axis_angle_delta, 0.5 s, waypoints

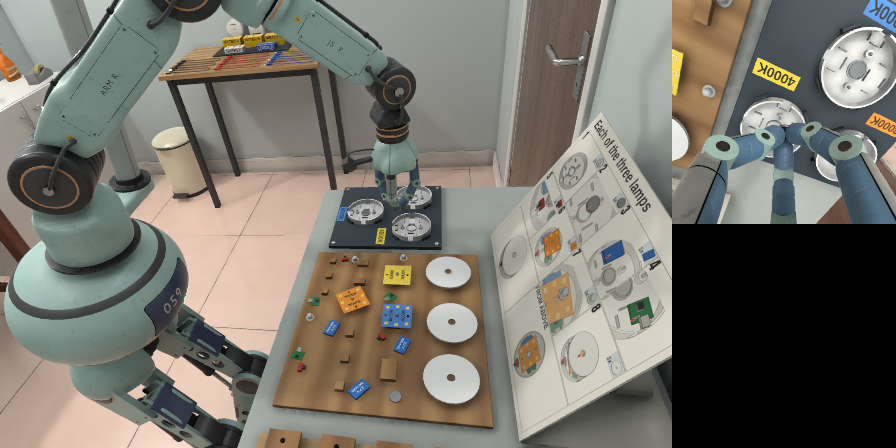R 497 209 80, -1 -1 -100, 9 100 -1, 3, tips 0 -8 147, 9 5 147, -8 4 147. Base. Camera 582 -529 617, -23 76 -61, 97 18 -14

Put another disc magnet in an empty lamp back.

position: 2.9 10.2 -2.5; rotation: -0.02 -0.06 1.00 4.2; gripper: 0.0; thumb: 0.0 1.1 -0.6; index: -1.6 -0.9 -1.0; middle: 1.5 -0.8 -1.0
base: 0.0 0.0 0.0
